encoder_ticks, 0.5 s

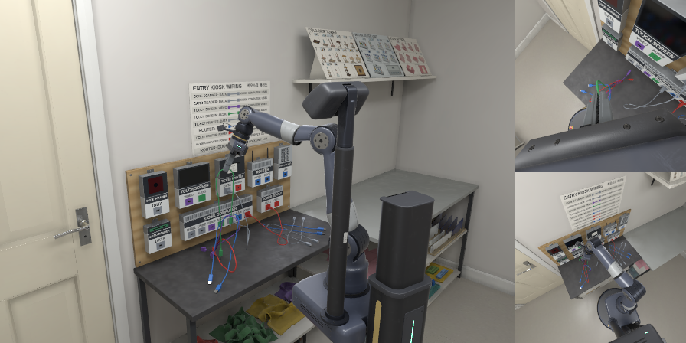R joints -25 20 56 19 86 -46, 481 276 439, 13 41 -90, 96 -29 0, 3. Torso joints 442. Base. Camera -828 842 820, 85 -46 -27, -48 -88 0
1764,2281,2681,2262,3029,1522,3,442,0,0,2048

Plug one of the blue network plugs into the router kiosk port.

1740,2294,2577,2236,3091,1628,0,442,0,0,2048
